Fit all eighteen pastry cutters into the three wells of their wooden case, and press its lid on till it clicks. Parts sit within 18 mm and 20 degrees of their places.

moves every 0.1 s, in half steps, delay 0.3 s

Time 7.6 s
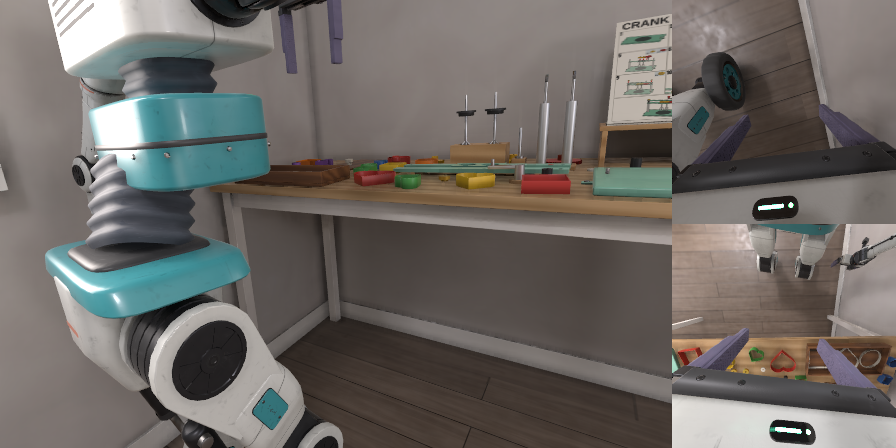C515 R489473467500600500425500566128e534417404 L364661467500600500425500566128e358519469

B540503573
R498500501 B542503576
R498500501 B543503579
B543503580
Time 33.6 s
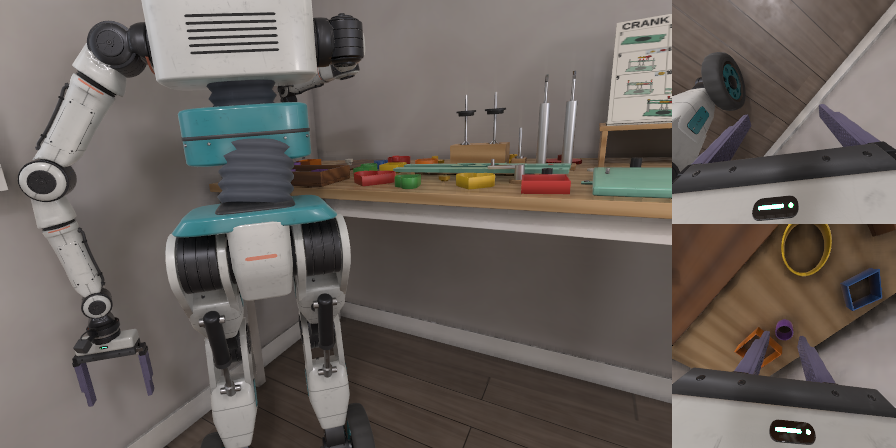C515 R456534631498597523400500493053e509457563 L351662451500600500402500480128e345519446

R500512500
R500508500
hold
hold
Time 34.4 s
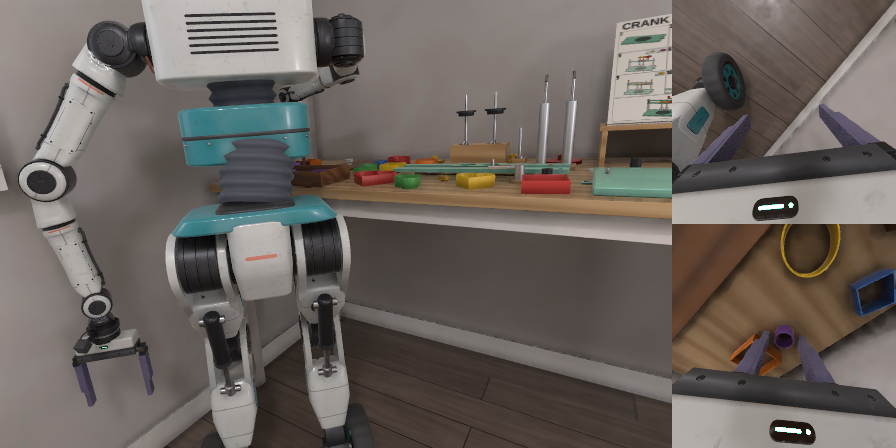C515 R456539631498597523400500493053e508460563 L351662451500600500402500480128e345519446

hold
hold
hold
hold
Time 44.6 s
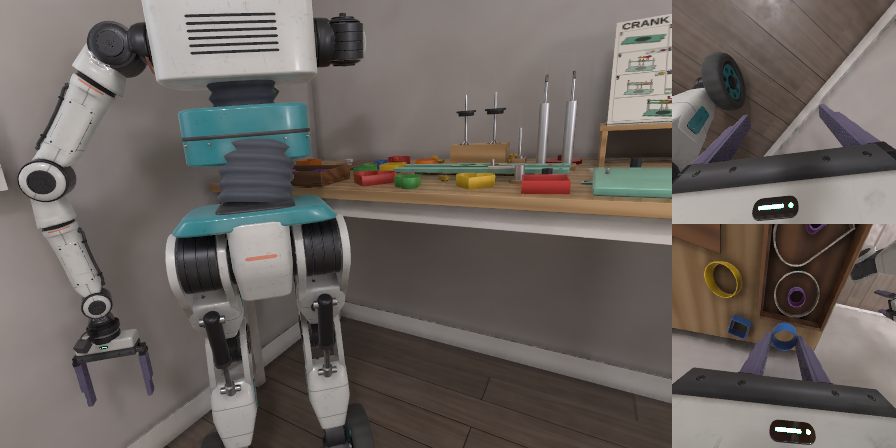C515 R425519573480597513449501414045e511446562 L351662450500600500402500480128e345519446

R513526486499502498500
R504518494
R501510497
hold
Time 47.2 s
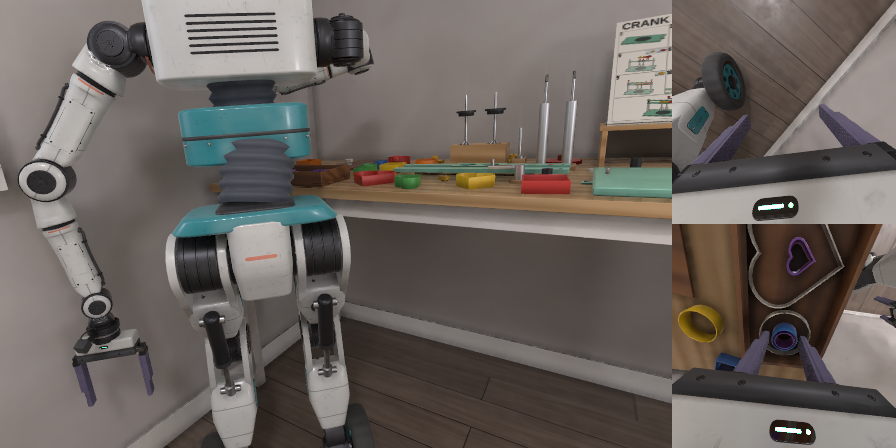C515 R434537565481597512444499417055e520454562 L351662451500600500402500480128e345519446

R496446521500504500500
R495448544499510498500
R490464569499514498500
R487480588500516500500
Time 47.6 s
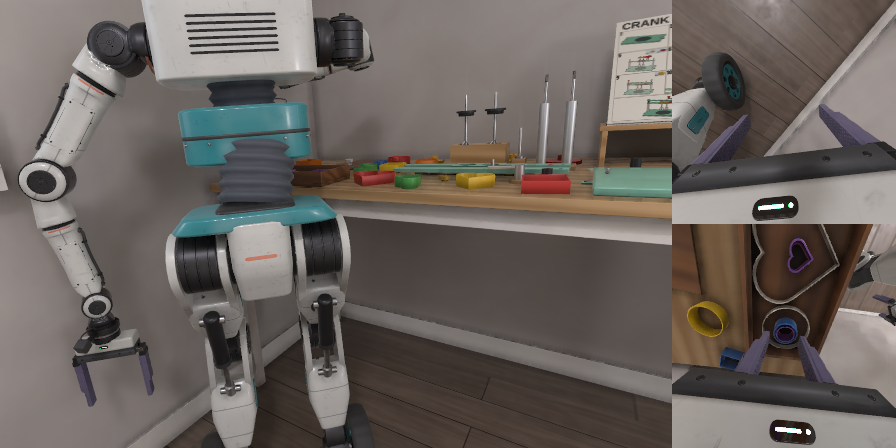C515 R434532565480597512444499417054e520452562 L351662451500600500402500480128e345519446

R488492594502516499500
R489500592502516499500
R488506590502516499500e460504504
R490510580502514499500
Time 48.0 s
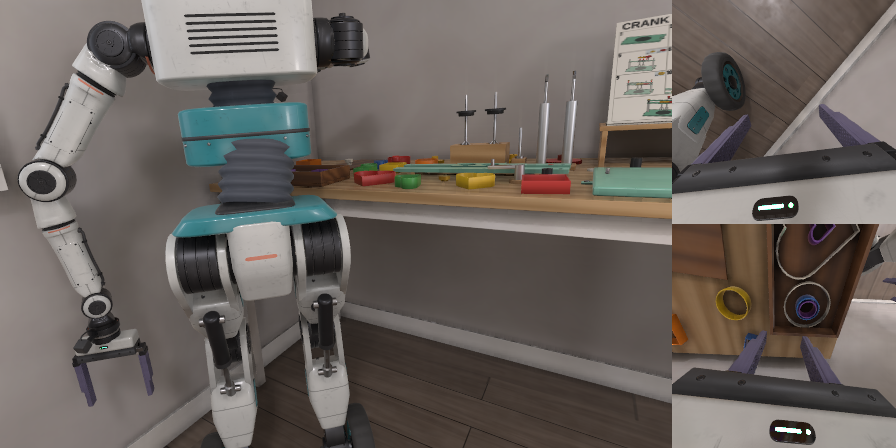C515 R431524582483598514435499424064e518449562 L351662451500600500402500480128e345519446

R491514565503512501500
R493518546503510501500
R496522528
R499518513502502499500
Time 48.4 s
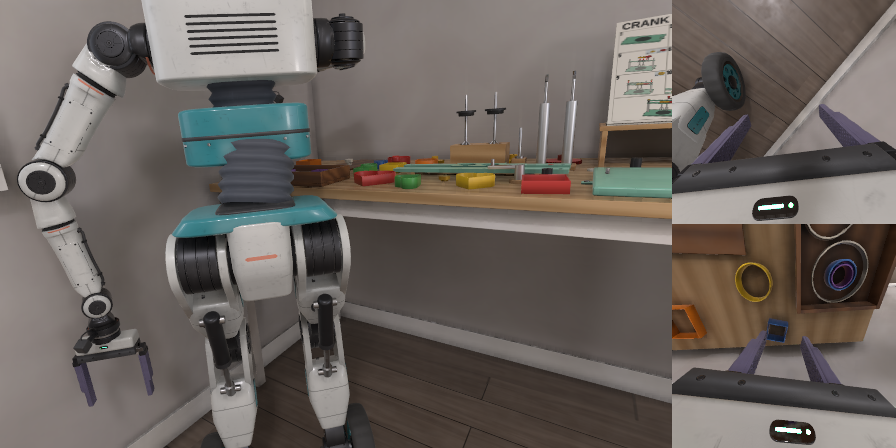C515 R429525600485598515427500432064e509450563 L351662451500600500402500480128e345519446

R500512504
R499506503
hold
R500500500
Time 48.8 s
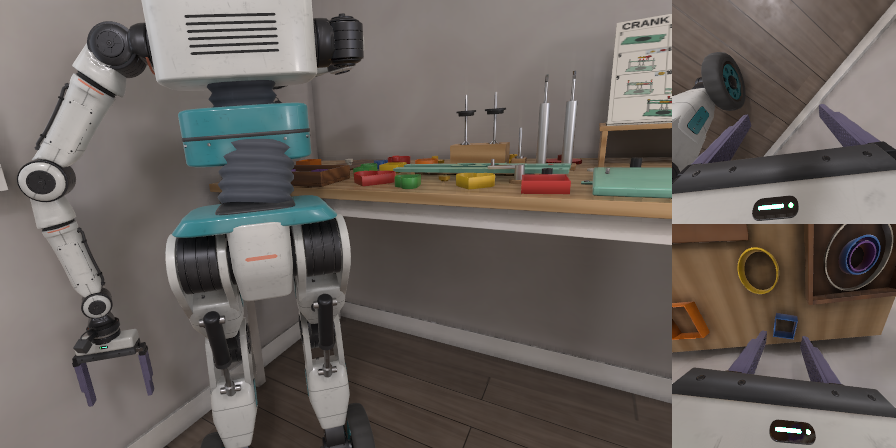C515 R428529606486598517425500434064e505453563 L351661451500600500402500480128e345519446

hold
hold
R500510500501502502500
R500520500
R500526500
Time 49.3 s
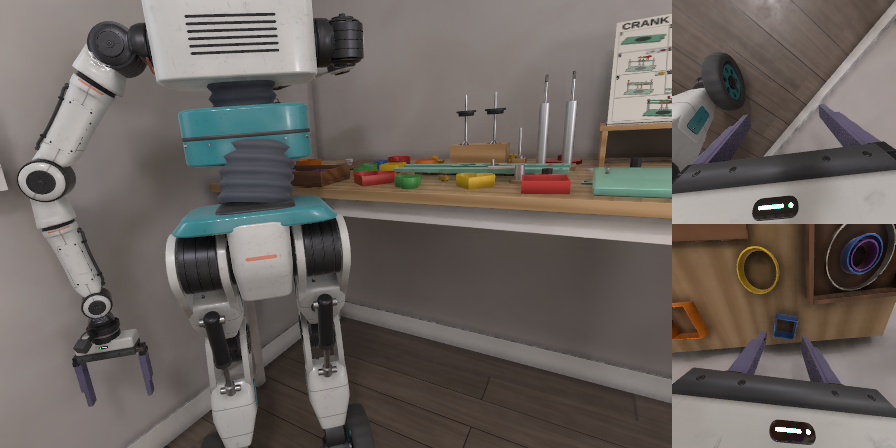C515 R428529606486598517425501434064e505453563 L351662451500600500402500480128e345519446

R500528500
R499528498
R500526500
R500518500
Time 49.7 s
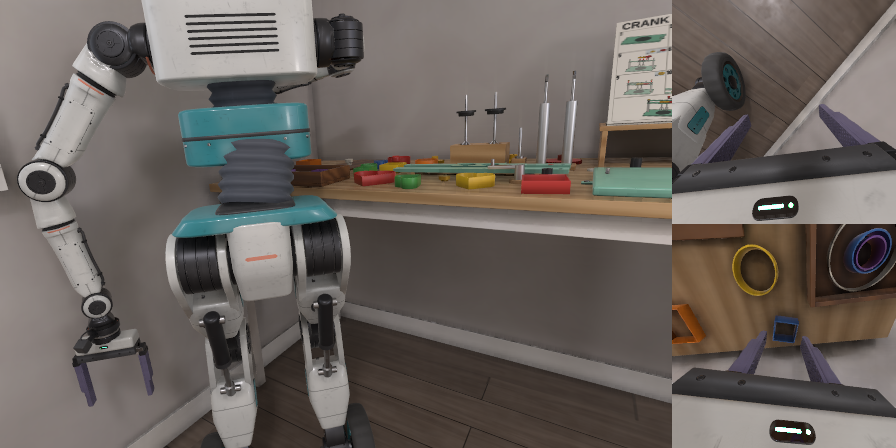C515 R428534606485597517424500435064e506455563 L351662451500600500402500480128e345519446

R500512500
R500506500
hold
hold
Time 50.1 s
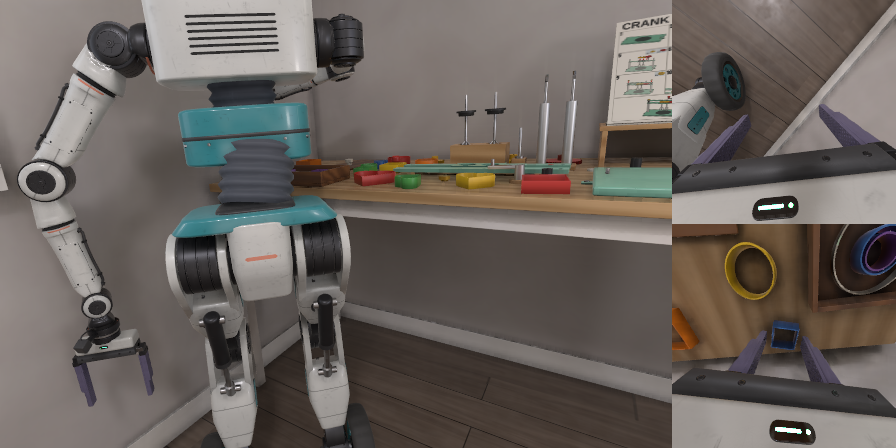C515 R428539606485597517424500435064e505458563 L351662451500600500402500480128e345519446

R500500500500500500477
hold
hold
hold
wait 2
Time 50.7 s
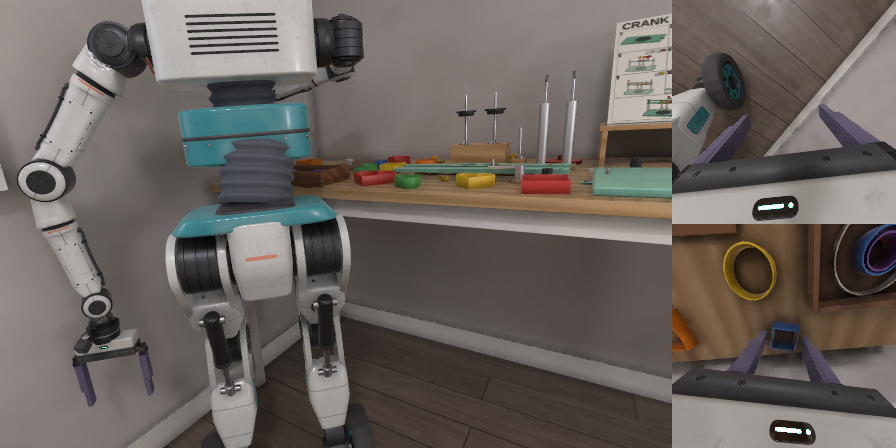C515 R428539606485597517424500435060e505459563 L351662451500600500402500480128e345519446

R500500500500500500494
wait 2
R500482500500500500505
R502462499500502500500
R508440492500518500500
R517428480498538501500
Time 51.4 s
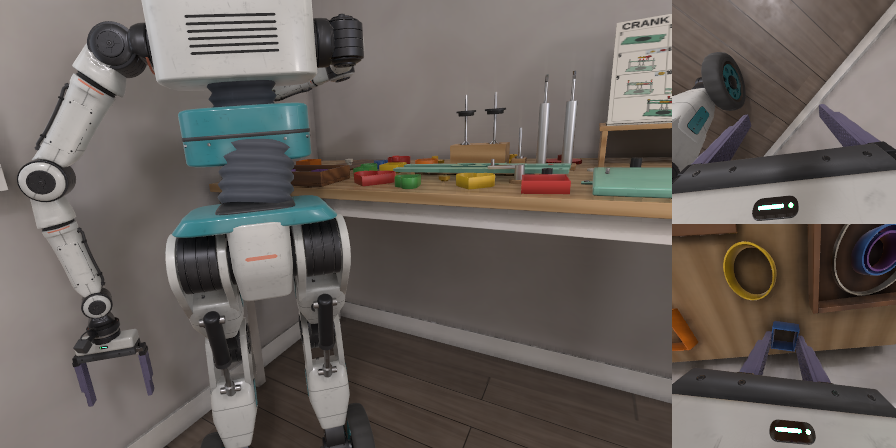C515 R428539606485597517424500435045e505459563 L351662451500600500402500480128e345519446

R530436463498552501500
R542452450499560498500
R548470445499564498500
R549482442497566499500
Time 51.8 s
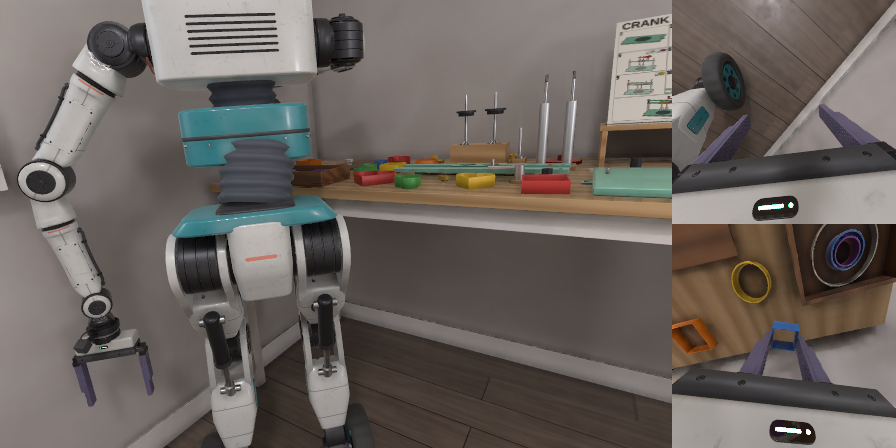C515 R430527604487597520415500447045e508452563 L351662451500600500402500480128e345519446

R550494440497566499500e521474493
R550498438497564499500
R550500438498564501500
R550500438498566501500
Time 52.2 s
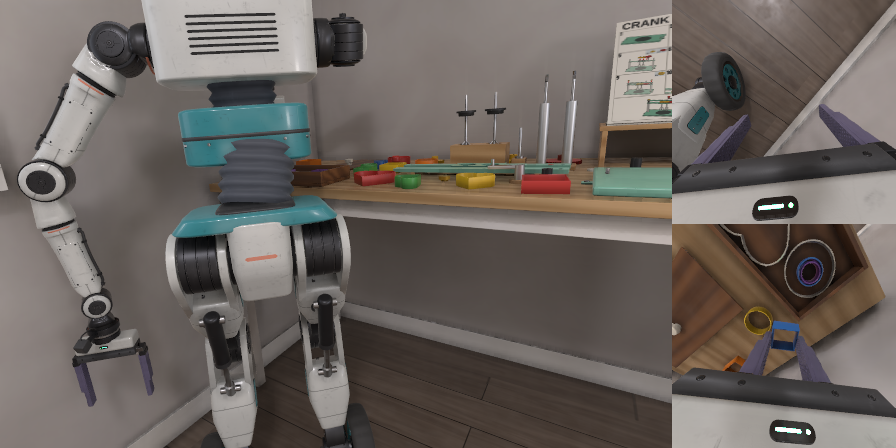C515 R441519590499597523400499498045e515444561 L351662451500600500402500480128e345519446

R550500438499566498500
R548500439499566498500
R548502439497566499500
R547502437498564501500
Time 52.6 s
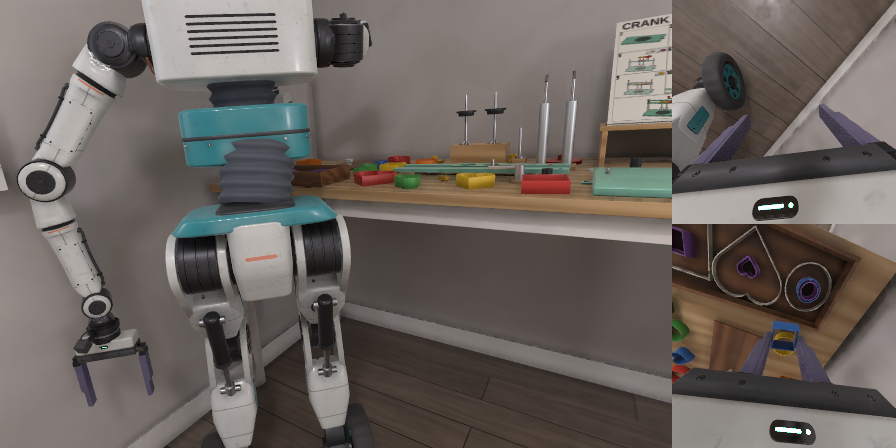C515 R451519578508597521408499540045e519440560 L351662451500600500402500480128e345519446

R547500437500564500500e521490493
R547500437499566498500e523490492
R546500435497566499500e527494491
R546500435498564501500
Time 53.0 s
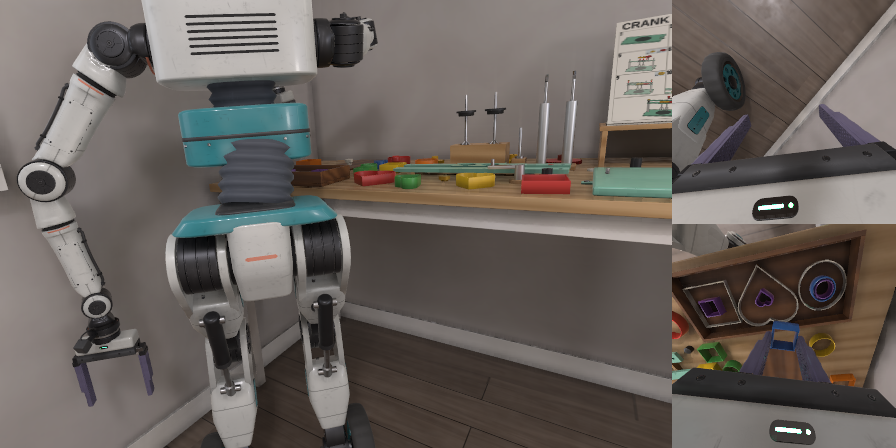C515 R463519563518597514443499582045e524439559 L351661451500600500402500480128e345519446

R544500436500564500500
R544502436499566498500
R543506438497564499500
R542508439498562501500
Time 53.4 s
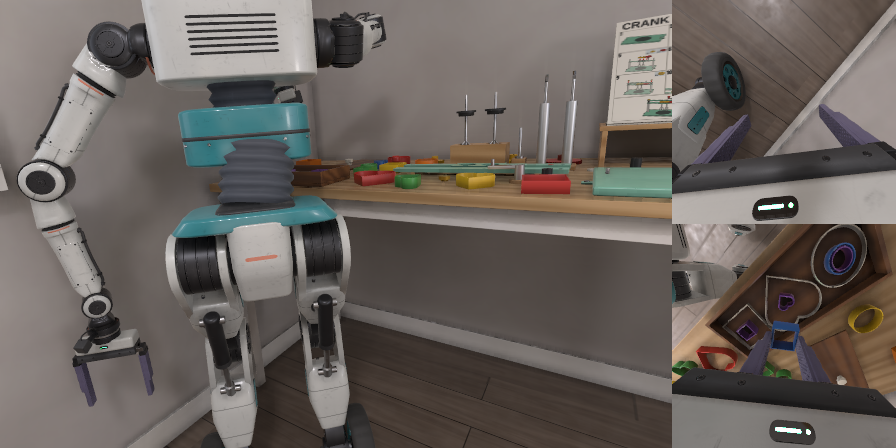C515 R473519549522598503489499599045e530438557 L351662451500600500402500480128e345519446

R536514446500554500500
R528518458500544500500e531504485
R519522473497532499500
R511522485500520500500
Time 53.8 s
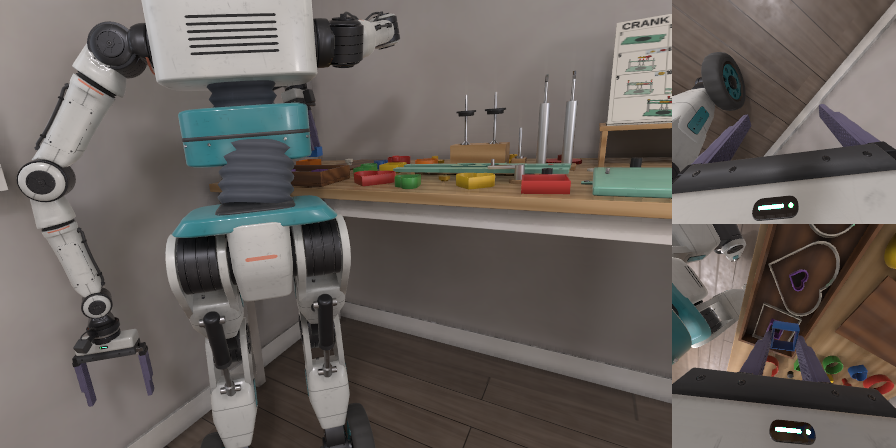C515 R483521535521598493536499593045e540439553 L351661451500600500402500480128e345519446

R503516492500510500500
R499508498
hold
hold
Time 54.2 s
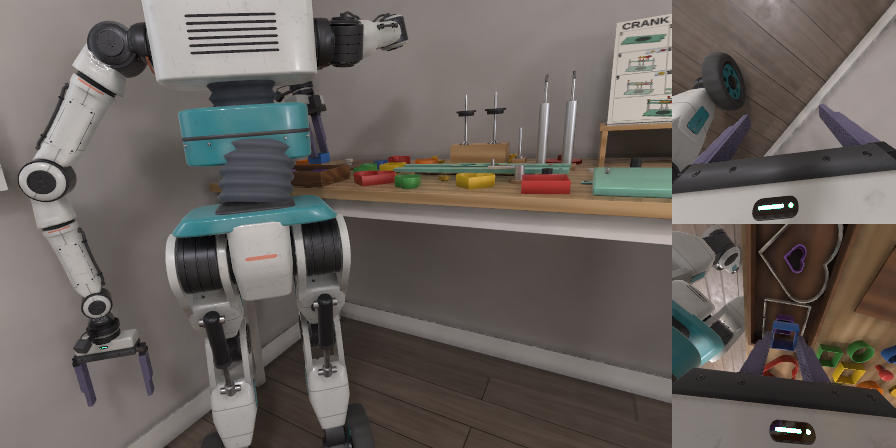C515 R486525530519597488555500583045e545441551 L351662451500600500402500480128e345519446

hold
R500514500
R500526500
R498524501
R498518501500502500500
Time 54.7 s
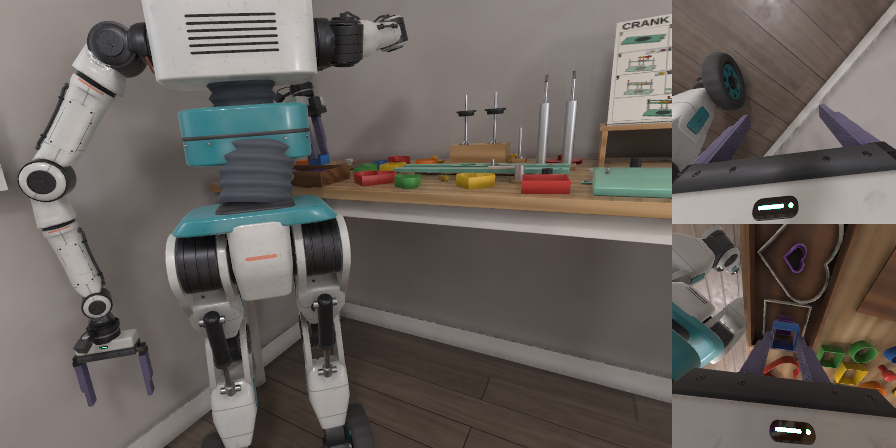C515 R486526530519597488556500583045e545441551 L351662451500600500402500480128e345519446

R500518500
R500520500
R500520500
R500518500
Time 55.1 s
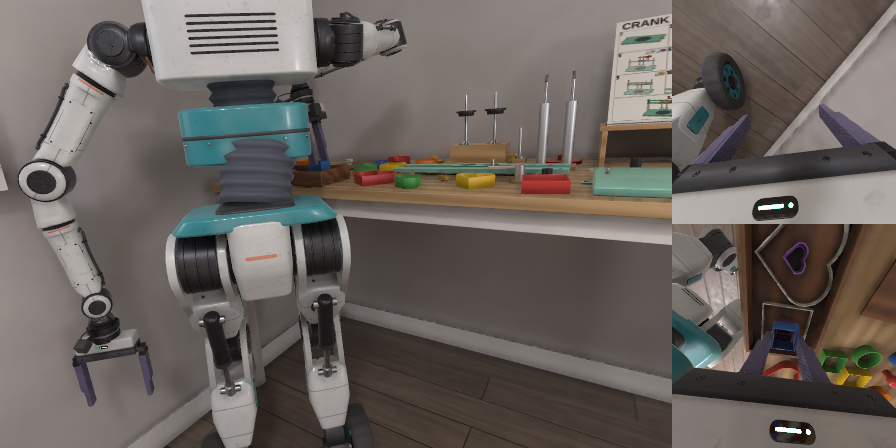C515 R486531530519597487556500583045e544444553 L351662451500600500402500480128e345519446

R500516500
R500512500
R500506500
hold
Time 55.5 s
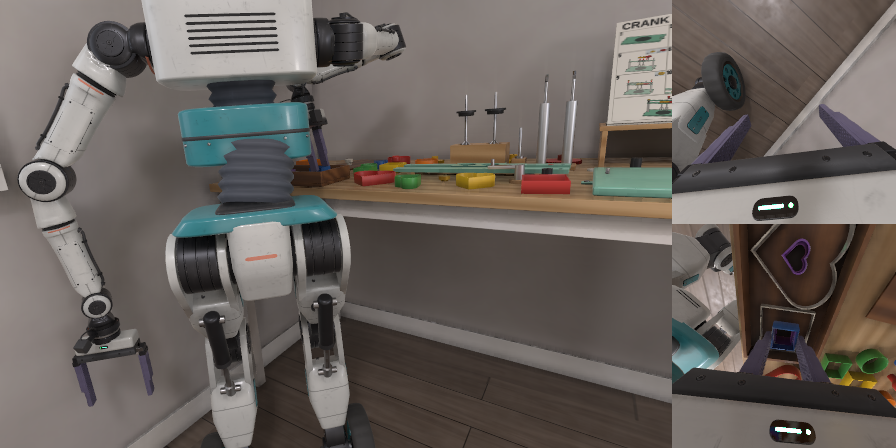C515 R486535530519597487556500583045e543447553 L351662451500600500402500480128e345519446

hold
R500500500500500500510
R500500500500500500508
hold
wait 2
